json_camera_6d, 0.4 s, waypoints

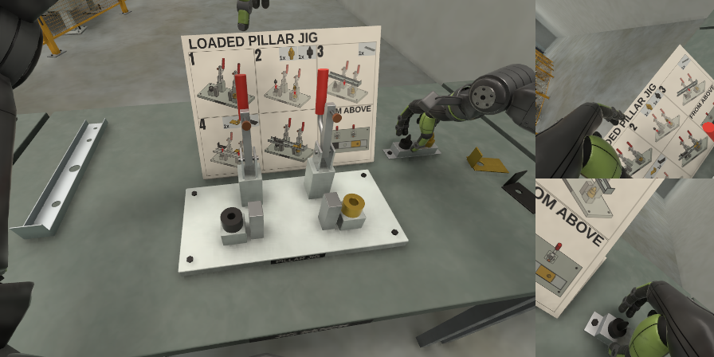R 346 -98 630, -1 64 77, -14 -76 63, 44, tips 15 18 124, 23 76 126, 6 76 125, -10 40 66, -22 39 60. L -23 -263 399, 0 68 73, -19 72 -67, 96, tips 15 12 123, 23 -106 124, 6 -106 125, -10 -40 66, -21 -39 60. Base. Head 11 47. Camera 448, 0 -68 -74
{"right": {"position": [0.346, -0.098, 0.630], "rotation": [-0.990, 0.099, -0.096, -0.137, -0.764, 0.630], "gripper": 0.044, "thumb": [0.015, 0.018, 0.124], "index": [0.023, 0.076, 0.126], "middle": [0.006, 0.076, 0.125], "ring": [-0.010, 0.040, 0.066], "little": [-0.022, 0.039, 0.060]}, "left": {"position": [-0.023, -0.263, 0.399], "rotation": [0.982, 0.140, -0.129, -0.191, 0.720, -0.667], "gripper": 0.096, "thumb": [0.015, 0.012, 0.123], "index": [0.023, -0.106, 0.124], "middle": [0.006, -0.106, 0.125], "ring": [-0.010, -0.040, 0.066], "little": [-0.021, -0.039, 0.060]}, "base": [0.000, 0.000, 0.000], "head": [0.192, 0.823]}

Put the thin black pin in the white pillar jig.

{"right": {"position": [0.346, -0.092, 0.636], "rotation": [-0.990, 0.099, -0.096, -0.137, -0.763, 0.631], "gripper": 0.043, "thumb": [0.015, 0.017, 0.125], "index": [0.023, 0.076, 0.125], "middle": [0.006, 0.076, 0.126], "ring": [-0.010, 0.040, 0.066], "little": [-0.021, 0.039, 0.060]}, "left": {"position": [-0.023, -0.263, 0.399], "rotation": [0.982, 0.139, -0.130, -0.191, 0.720, -0.667], "gripper": 0.096, "thumb": [0.015, 0.012, 0.123], "index": [0.023, -0.106, 0.124], "middle": [0.005, -0.106, 0.125], "ring": [-0.010, -0.040, 0.066], "little": [-0.021, -0.039, 0.060]}, "base": [0.000, 0.000, 0.000], "head": [0.193, 0.823]}
